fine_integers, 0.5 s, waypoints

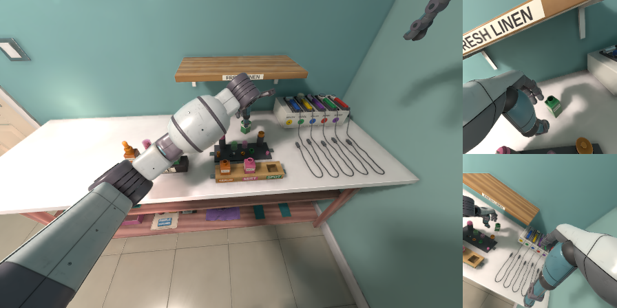R 556 -464 463, 0 0 -100, 100 0 0, 119, tips 21 -14 152, 30 130 154, 6 130 155. L 848 -122 115, 17 -18 -97, -97 -22 -13, 51, tips 21 -22 153, 34 -93 154, 9 -94 154. Base. Head -5 45. Camera 229 -8 513, 70 -7 -71, -10 -100 0
55634,-46354,46337,22216,22199,-54,11900,2129,-1356,15192,2995,12956,15361,574,13025,15452,84771,-12161,11534,24057,-19386,3846,5088,2129,-2224,15290,3387,-9321,15435,940,-9383,15418,0,0,0,-959,7892

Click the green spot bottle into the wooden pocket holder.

55623,-46358,46336,22220,22211,-12,11900,2124,-1353,15192,2996,12954,15362,572,13023,15453,89862,-14770,11349,27312,-14033,5369,5103,2066,-2227,15290,3389,-9310,15435,942,-9372,15418,-6,6,-1,-951,7884
